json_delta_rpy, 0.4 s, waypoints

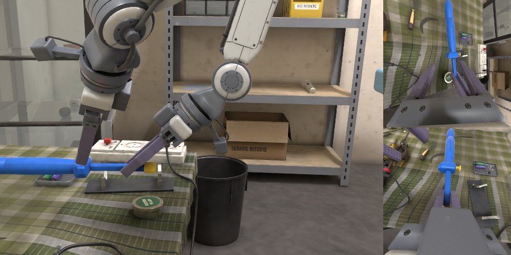R 854 -65 518, 74 4 -67, 6 -100 0, 15. L 901 17 595, 37 -50 -79, 4 -84 54, 65. Camera 696 609 780, 6 -96 -26, -100 -7 1

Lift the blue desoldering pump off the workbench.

{"right": {"position": {"x": -104.2, "y": 16.3, "z": 25.1}, "grip": 0.00}, "left": {"position": {"x": -1.0, "y": -23.6, "z": -9.0}, "rotation": {"roll": 0.0, "pitch": 0.0, "yaw": 0.7}}}
